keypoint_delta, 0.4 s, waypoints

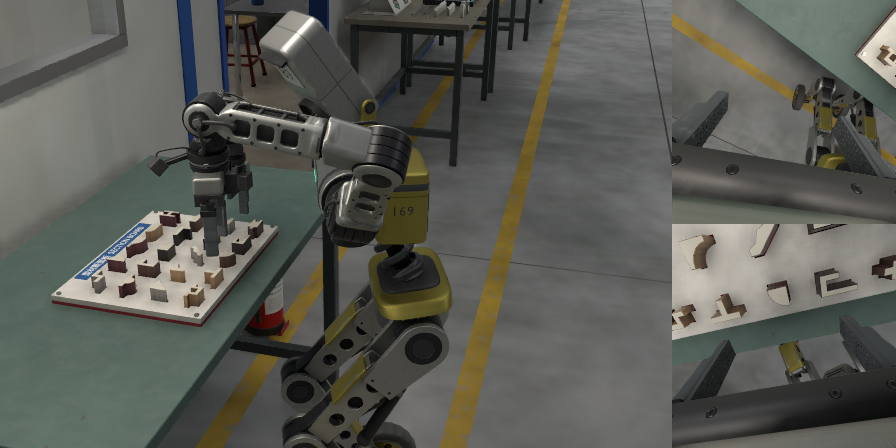R -231 770 1667, 0 100 0, 29 -1 96, 110. L -210 613 1272, 0 100 0, -7 0 100, 110. Base. Camera 907, 0 42 91, 100 1 0

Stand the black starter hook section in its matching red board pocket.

R516500432498500495500501503 L500500500500500500500500500
